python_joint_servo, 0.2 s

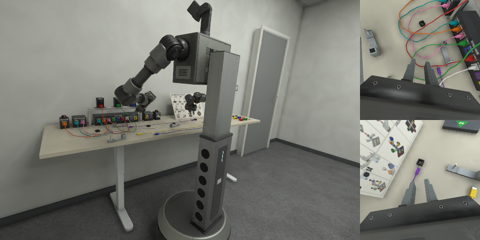R joints 9 37 -35 108 -26 -103 126, 433 -404 96, 27 -61 -75, -92 -40 -1, 24. L joints 38 27 -80 102 22 -110 100, 502 242 123, 39 53 -75, 82 -57 2, 24. Torso joints 900. Base. Camera -658 915 429, 67 -70 -23, -71 -70 6
right.servo_j([0.159, 0.646, -0.603, 1.890, -0.455, -1.795, 2.203])
right.gripper.move(0.024)
left.servo_j([0.658, 0.475, -1.388, 1.773, 0.391, -1.915, 1.750])
left.gripper.move(0.024)
torso.move(0.900)
base.move(0.000, 0.000, 0.000)

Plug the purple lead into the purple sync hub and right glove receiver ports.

right.servo_j([0.200, 0.598, -0.543, 1.720, -0.403, -1.772, 2.199])
left.servo_j([0.662, 0.303, -1.283, 1.492, 0.411, -1.872, 1.698])
